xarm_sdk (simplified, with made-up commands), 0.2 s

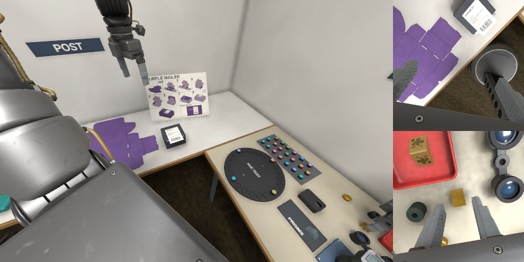R 581 -391 906, 0 0 -100, -87 48 0, 38. L 372 529 1269, 0 0 -100, 0 -100 0, 110. Base. Head 37 44. Camera 116 50 1464, 58 44 -69, 60 -80 0
right.set_servo_cartesian([580.9, -390.8, 905.9, 179.7, 0.0, -119.0])
right.set_gripper_position(292)
left.set_servo_cartesian([371.5, 528.7, 1269.0, 180.0, 0.0, 0.0])
left.set_gripper_position(850)
base.move(0.0, 0.0, 0.0)
head.move(37.1, 43.8)

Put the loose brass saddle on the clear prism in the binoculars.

right.set_servo_cartesian([581.1, -390.8, 903.8, 179.9, 0.1, -119.0])
left.set_servo_cartesian([371.7, 528.9, 1268.8, 180.0, 0.0, 0.0])
